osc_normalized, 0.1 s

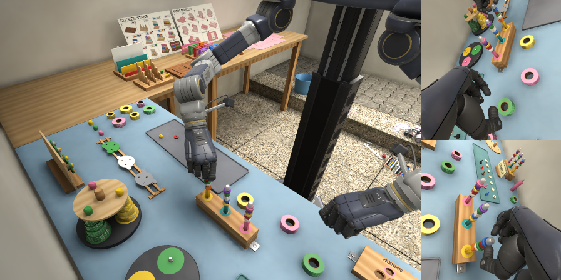R 587 -6 943, 1 2 -100, 46 89 2, 10, tips 18 30 106, 17 65 108, 6 44 74, -10 40 66, -21 39 59. L 471 320 942, 1 -2 -100, -66 75 -2, 11, tips 18 -29 106, 17 -65 108, 7 -44 74, -10 -40 66, -22 -39 60. Base. Camera 907 356 1444, -53 -58 -62, -74 67 0

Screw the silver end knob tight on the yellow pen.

[0.000, 0.003, -0.006, 0.003, 0.005, 0.269, 0.80, 0.000, 0.000, 0.000, 0.000, 0.000, 0.000, 0.000, 0.000, 0.000, 0.000, 0.000, 0.000, 0.000, 0.000, 0.000, 0.000, 0.000, 0.000, 0.000, 0.000, 0.000, 0.77, 0.000, 0.000, 0.000, 0.000, 0.000, 0.000, 0.000, 0.000, 0.000, 0.000, 0.000, 0.000, 0.000, 0.000, 0.000, 0.000, 0.000, 0.000]
